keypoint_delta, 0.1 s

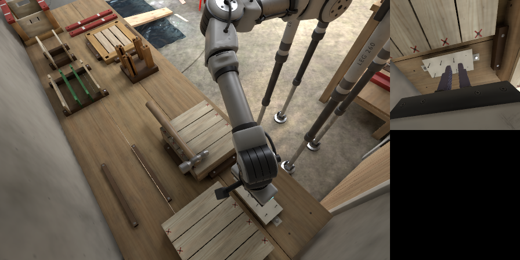R 117 621 191, 11 99 8, -60 0 80, 16. Base. Camera 686, -6 84 54, 100 7 0

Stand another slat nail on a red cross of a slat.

R502506500500501499500501499 B500500500
